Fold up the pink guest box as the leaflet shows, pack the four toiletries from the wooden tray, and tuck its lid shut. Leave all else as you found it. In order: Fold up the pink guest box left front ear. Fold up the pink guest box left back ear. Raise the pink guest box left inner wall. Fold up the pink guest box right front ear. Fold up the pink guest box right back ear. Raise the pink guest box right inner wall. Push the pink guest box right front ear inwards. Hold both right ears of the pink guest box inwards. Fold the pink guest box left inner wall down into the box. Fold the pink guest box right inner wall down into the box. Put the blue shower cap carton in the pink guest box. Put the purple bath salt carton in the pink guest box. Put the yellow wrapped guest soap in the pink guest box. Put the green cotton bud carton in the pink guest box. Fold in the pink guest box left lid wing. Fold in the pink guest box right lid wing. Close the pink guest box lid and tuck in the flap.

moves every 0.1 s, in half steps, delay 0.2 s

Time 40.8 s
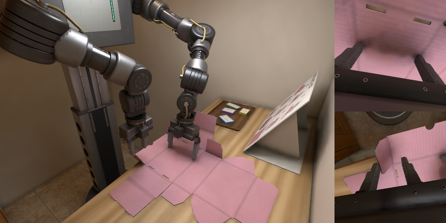C526 R472603390494599513566494575045e438500349 L511618399489599487575500434110e536517457

R526530524516498494496
R520538518516498496500
R518540512514500498500
R522530520514500496500
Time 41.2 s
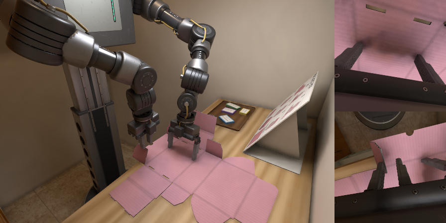C526 R477606396497598522565485575026e438504351 L511618399488598486575500434110e536517457

R520530518512500496500
R516532514508500498500
R514530510506500498500
R510524506
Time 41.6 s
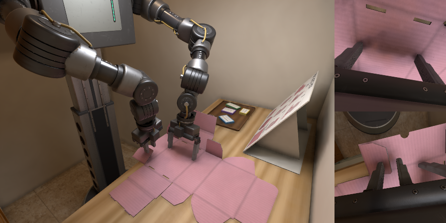C526 R481612400500596529564478573026e438510353 L511618399489598487575500434110e536517457

R504512498
R492482484496500502500e500476486
R482452470492500504503
R475438454488500502500
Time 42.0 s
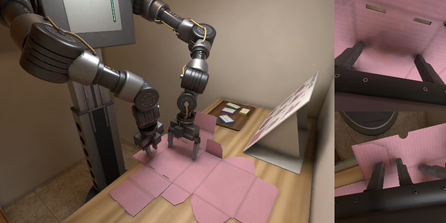C526 R481614400500596530564477573026e438510354 L511618399489598487575500434110e536517457

R473442442484502500512
R483456428482502498500
R497470416482502496510
R517488410482502492500
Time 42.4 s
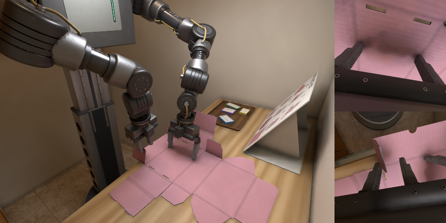C526 R475602390500598519565485575038e435499346 L511618399489598487575500434110e536517457

R537502410482502490509
R555514413484502490500
R565518417486502492509
R571522423488502492500e524506524
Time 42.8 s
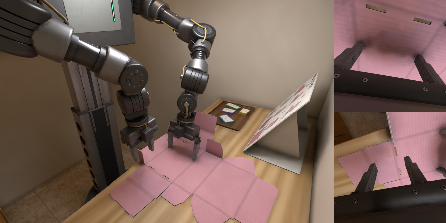C526 R481601372507600507565490575057e433496343 L511618399489598487575500434110e537517457

R575526425490502492503e530512532
R573532429492500492500e532522538
R567534435492500492500
R545524455
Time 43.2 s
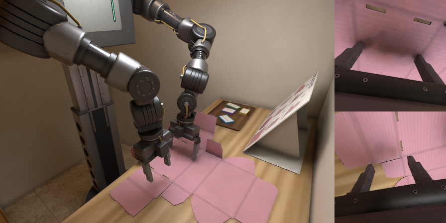C526 R494606357512599500566492575069e439498349 L511618399489598487575500434110e536517457

hold
R506504496
hold
hold
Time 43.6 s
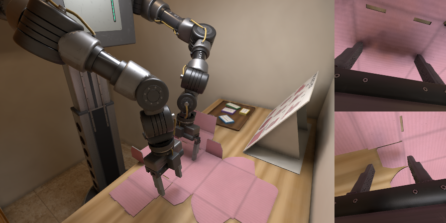C526 R500608352514599497565493575069e442501353 L511618399489598487575500434110e536517457

hold
R504506496
R506508494
hold
hold
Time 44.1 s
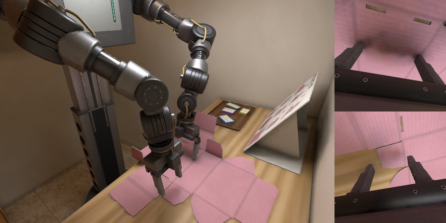C526 R500608351514599497566493575069e442502353 L511618399489598487575500434110e536517457

R504504498
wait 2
R504532502
R506556506
R504558508
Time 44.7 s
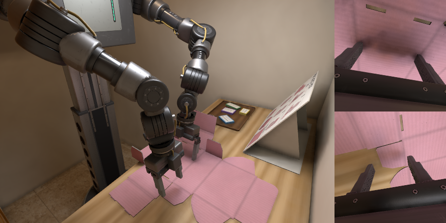C526 R500609351514599497565493575069e442503354 L511618399489598487575500434110e536517457

R508536502
R508520504
R510512506
R510508506500500500500
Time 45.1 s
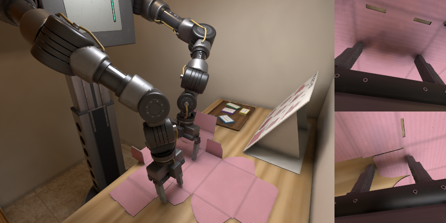C526 R501618353514599497566493575069e444510360 L511618399489598487575500434110e536517457

R512508508
R510506506
R510502506
R508498504
